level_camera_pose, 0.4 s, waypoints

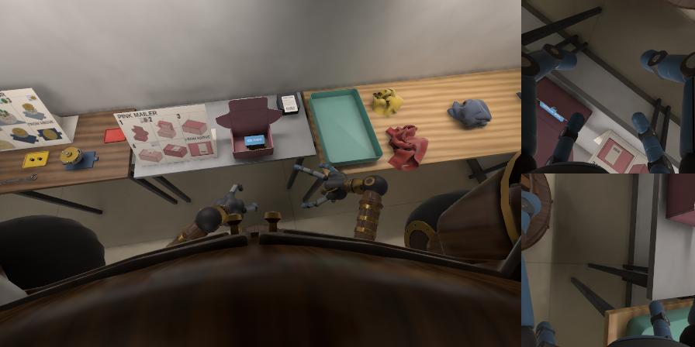R 248 914 305, -55 79 28, 45 0 89, 195, tips 0 -110 178, 146 0 157, 0 109 179, -145 0 158. L -94 903 212, 24 89 39, -6 41 -91, 111, tips 0 66 180, 64 0 180, 0 -65 180, -64 0 180. Base. Camera 1043, 0 93 37, 100 0 0
R562728326445579528545500589195t500500500i500500500m500500500r500500500 L476726303524589539494541409111t500500500i500500500m500500500r500500500 B500500500

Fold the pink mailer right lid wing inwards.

Rt500501500r499500499 L476726303524589539494541409195t500571479i574500482m500426481r426500481
